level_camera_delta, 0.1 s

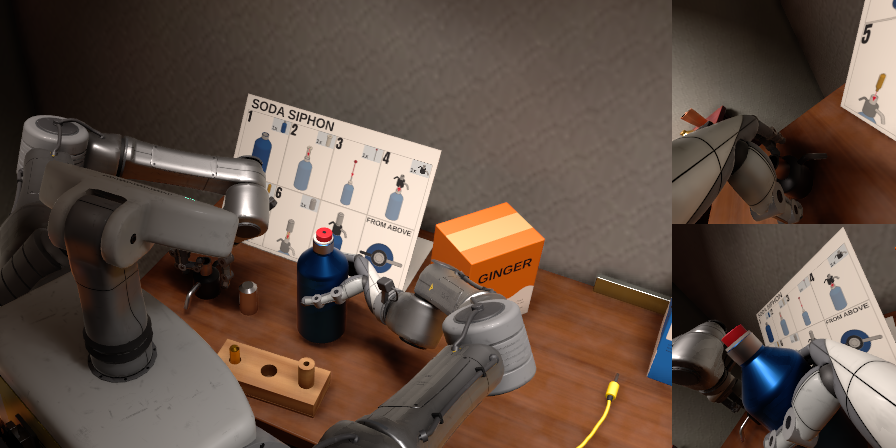R -8 1087 1150, -95 26 16, 16 -1 99, 77, tips 10 -1 133, 25 94 136, 8 91 137, -10 95 132. L -215 1166 1242, 0 100 0, 89 0 -45, 80, tips 11 -6 134, 26 -112 135, 6 -93 135, -11 -44 71. Base. Camera 1212, 2 64 77, 100 -3 0

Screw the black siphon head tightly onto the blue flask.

R500499500500500500485t491531498i499481500m499475494r500494500 L500508500500500500494t501496500i500500500m500505500r500500500 B500500500
